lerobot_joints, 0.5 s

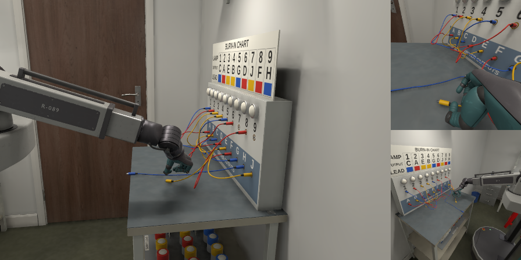R joints 4 72 71 47 -62 -49, 608 105 52, -24 35 -91, 83 56 0, 8, tips 17 29 104, 18 67 105, 6 37 86, -9 31 78, -19 32 70. Torso joints 700. Base. Camera 415 -907 469, 26 94 -23, 97 -26 2
{"j1.pos": 4.3, "j2.pos": 71.7, "j3.pos": 70.6, "j4.pos": 46.6, "j5.pos": -61.6, "j6.pos": -49.2, "grip.pos": 8, "thumb_x.pos": 17.2, "thumb_y.pos": 28.7, "thumb_z.pos": 103.9, "index_x.pos": 17.9, "index_y.pos": 66.6, "index_z.pos": 105.2, "middle_x.pos": 6.3, "middle_y.pos": 36.6, "middle_z.pos": 86.5, "ring_x.pos": -9.1, "ring_y.pos": 31.1, "ring_z.pos": 78.0, "little_x.pos": -18.5, "little_y.pos": 32.0, "little_z.pos": 69.9, "t1.pos": 699.9, "forward.pos": 0.0, "left.pos": 0.0, "turn_left.pos": 0.0}

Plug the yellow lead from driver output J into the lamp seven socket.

{"j1.pos": 2.4, "j2.pos": 68.2, "j3.pos": 91.6, "j4.pos": 48.2, "j5.pos": -61.5, "j6.pos": -54.7, "grip.pos": 8, "thumb_x.pos": 17.2, "thumb_y.pos": 29.1, "thumb_z.pos": 104.5, "index_x.pos": 18.1, "index_y.pos": 66.6, "index_z.pos": 105.3, "middle_x.pos": 6.3, "middle_y.pos": 36.8, "middle_z.pos": 86.5, "ring_x.pos": -9.2, "ring_y.pos": 30.9, "ring_z.pos": 77.4, "little_x.pos": -17.8, "little_y.pos": 31.8, "little_z.pos": 70.2, "t1.pos": 700.0, "forward.pos": -0.1, "left.pos": -0.2, "turn_left.pos": 0.0}
